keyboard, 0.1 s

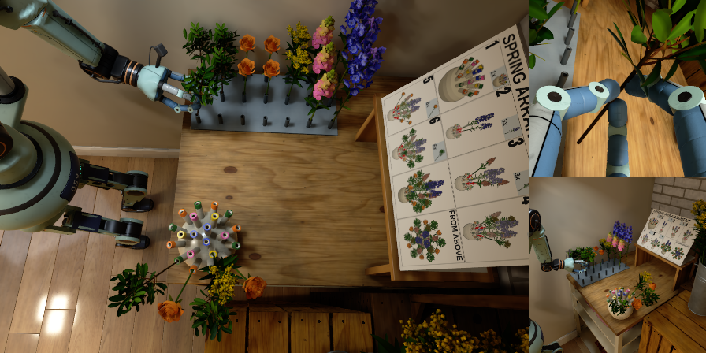R -141 776 472, 93 26 -26, -26 -2 -96, 9, tips 0 -7 144, 11 9 147, -15 8 146. Base. Camera 955, 4 95 32, 100 -4 0

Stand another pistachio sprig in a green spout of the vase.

> d9 r4 s20 e2 j2 x9
